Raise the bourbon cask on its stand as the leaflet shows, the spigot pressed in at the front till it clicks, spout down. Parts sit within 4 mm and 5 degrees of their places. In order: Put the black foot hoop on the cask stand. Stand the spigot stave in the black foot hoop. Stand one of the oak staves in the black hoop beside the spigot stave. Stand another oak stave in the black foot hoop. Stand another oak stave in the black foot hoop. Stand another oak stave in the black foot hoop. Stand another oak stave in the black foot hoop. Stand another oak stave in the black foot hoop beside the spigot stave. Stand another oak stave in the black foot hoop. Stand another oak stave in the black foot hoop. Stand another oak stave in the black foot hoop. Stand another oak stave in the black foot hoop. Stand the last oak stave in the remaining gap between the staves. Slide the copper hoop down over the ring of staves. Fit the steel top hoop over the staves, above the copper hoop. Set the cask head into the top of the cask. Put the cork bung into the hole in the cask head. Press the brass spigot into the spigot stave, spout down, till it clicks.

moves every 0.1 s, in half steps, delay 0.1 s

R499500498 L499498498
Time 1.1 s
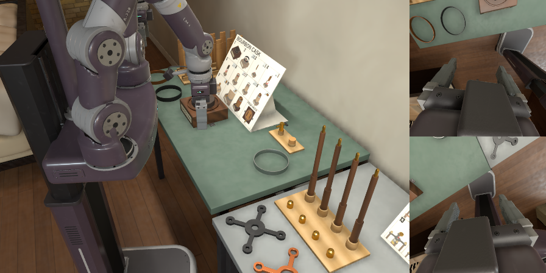C537 R495649470499600500504500400094e465538439 L436638601500600501504501400094e437537546

R500498487 L502508499
R499498471 L503522503500500500492
R499498444 L507546510
R498498415 L512572519500500500479
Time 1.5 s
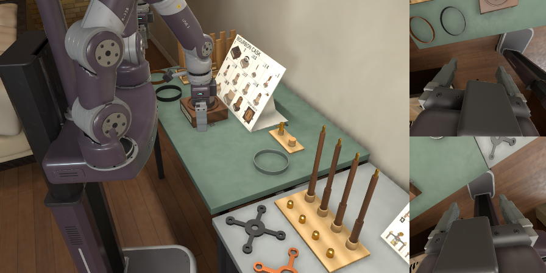C537 R495649466499600500504500400094e464537437 L437642602500600500504500400086e437538548

R510498400 L516596524
R530496402 L519608527502500499484
R542496396 L520614529
R545498385 L521614531502500499485
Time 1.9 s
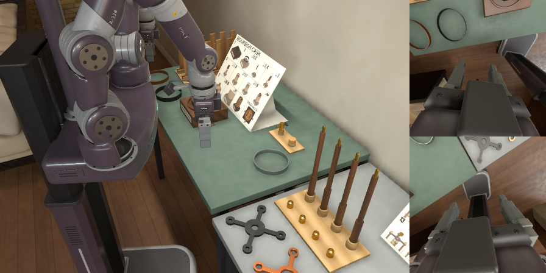C537 R499648446499600501504501400094e463535428 L440663607500600500504500400055e439549562

R537498375 L520614529
R525496368 L519614527503500501486
R509496365 L520614529
R496498365 L518612530
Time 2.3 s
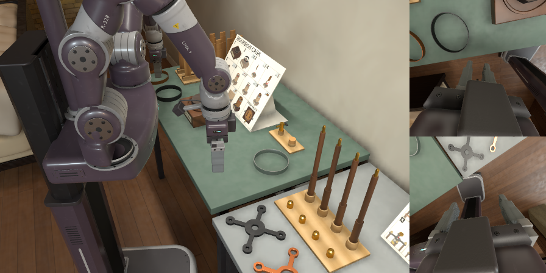C537 R506648421499600502504502400094e465535418 L445687614499600499504499400026e442567578

R483498367 L518610530
R471498371 L517602528
R455496374 L513582521
R444496379 L509554514
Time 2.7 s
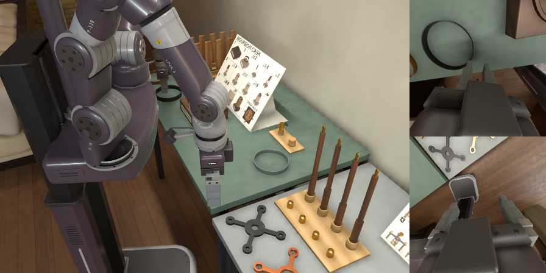C537 R502647394500600502504502400094e463535409 L449710620499600499504499400026e445590587

R445498387 L504528507
R456498401 L501508502502500499500
R472498421
R489498440
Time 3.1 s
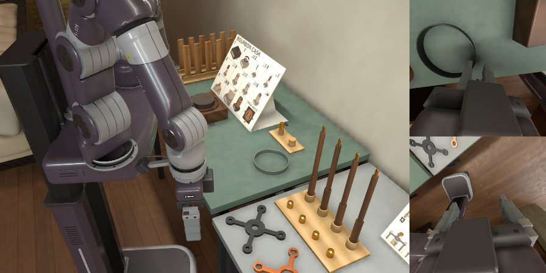C537 R492647372501600502504502400094e460535401 L449716622500600500504500400026e446598588

R497500463
hold
hold
hold
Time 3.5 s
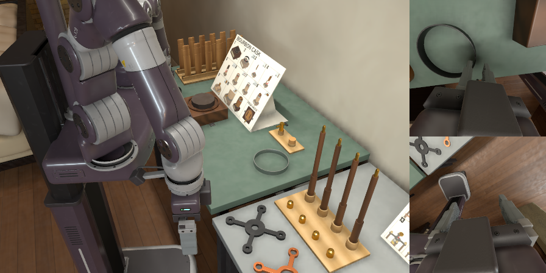C537 R491647366500600501504501400094e460536397 L449716622500600500504500400026e446598588

hold
R499500496
R501500496
R501500496 L499496498
hold
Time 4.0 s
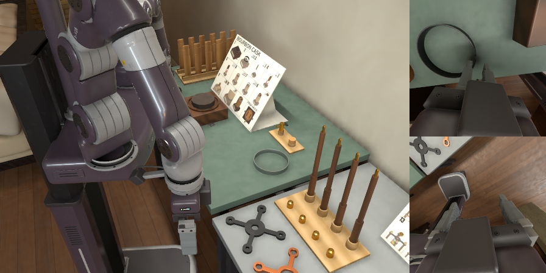C537 R491647366500600500504500400094e460536397 L449716622500600500504500400026e446598588

hold
L499500498
L501512504
L502526508
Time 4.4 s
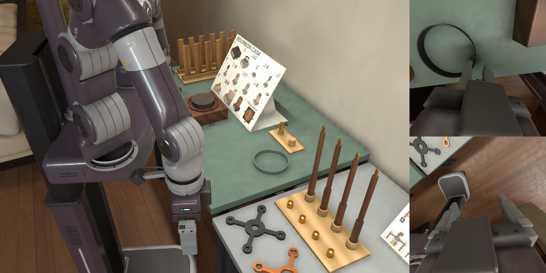C537 R491647366500600500504500400094e460536397 L449716622500600500504500400026e446598588

L502532508
L501530504
L500520500
hold
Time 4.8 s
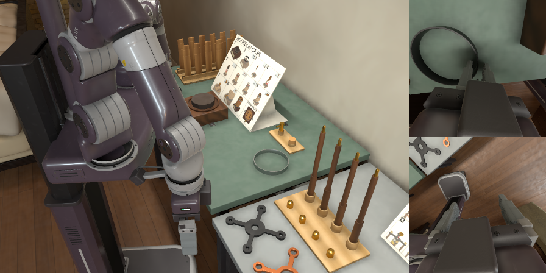C537 R491647366500600500504500400094e460536397 L450723623500600500504500400026e446605589

hold
L501496497499500498474
hold
L499498498
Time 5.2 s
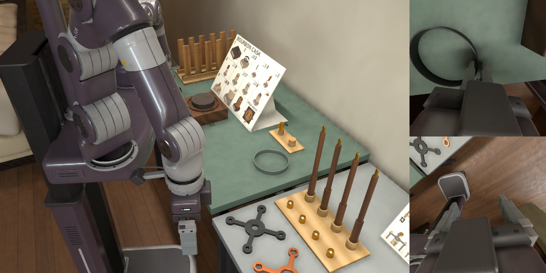C537 R491647366500600500504500400094e460536397 L450723623500600500504500400004e446606589

hold
hold
L499498498500500500500
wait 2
L501484496
L504466492500504500500
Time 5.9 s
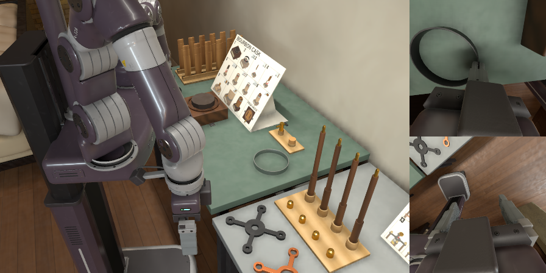C537 R491647366500600500504500400094e460536397 L450723623500600500504500400003e446605589

L517438480500520500500
L529416459500536500500
L544402440500554500500
L553404424500568500500
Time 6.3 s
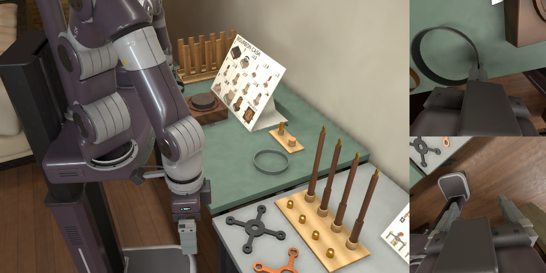C537 R491647366500600500504500400094e460536397 L453712619500600500490500401003e449593587

L562418411498580501500
L569438402498588501500
L571474402497588499500
L568504405497584499500
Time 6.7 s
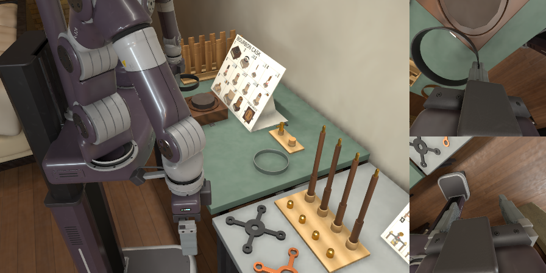C537 R491647366500600500504500400094e460536397 L466695601499600501438500421003e459573576

L550520427499564498500
L532520454499540498500
L514512479499520498500
L504504492
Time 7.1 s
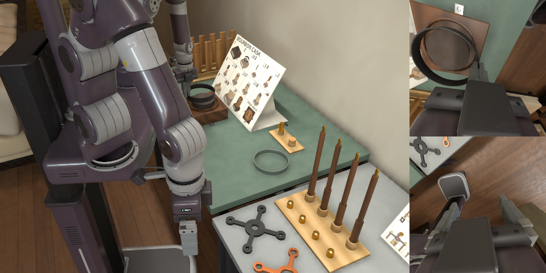C537 R491647366500600500504500400094e460536397 L477698586499600500409499458003e469573571

L499498498
hold
hold
hold
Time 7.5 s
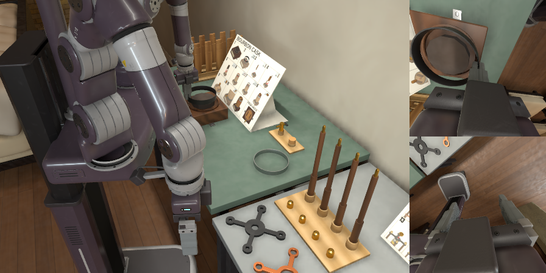C537 R491647366500600500504500400094e460536397 L478699585500600500408500461003e470573571

L500498500
L501502504
L504504505
L504504505
L504504505
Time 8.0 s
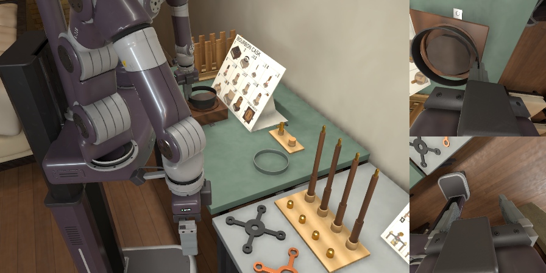C537 R491647366500600500504500400094e460536397 L478699586500600500408500461003e470574571

L504504505
L503506503
L501506502
L500508500
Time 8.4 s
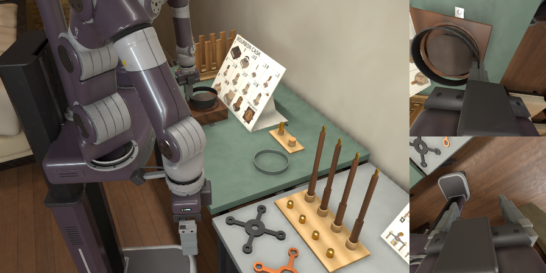C537 R491647366500600500504500400094e460536397 L479701587500600500408500461003e471576572

L499508498
L499508498
L499506498
L499506498
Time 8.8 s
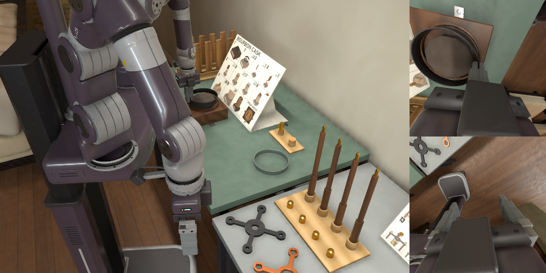C537 R491647366500600500504500400094e460536397 L479703587500600500408500461003e471578573

L499508498
L498508501
L498508501
L500506500
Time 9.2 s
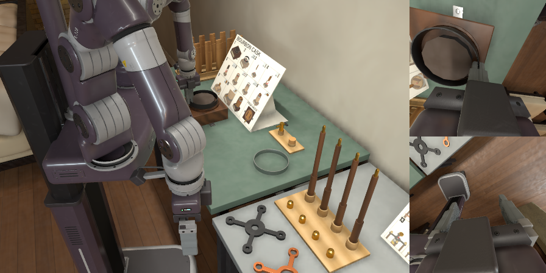C537 R491647366500600500504500400094e460536397 L479705587500600500408500461003e472580573

L499506498
L499508498
L499508498
L499504498
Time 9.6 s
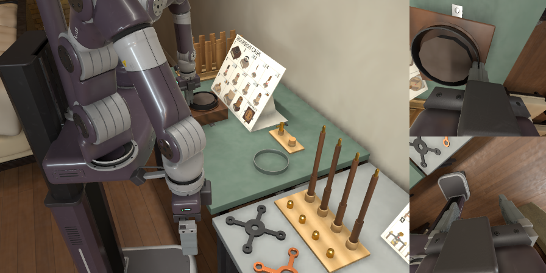C537 R491647366500600500504500400094e460536397 L479708587500600500408500461003e472582574

hold
hold
L497502499498500501510
L497502499500500500505
hold
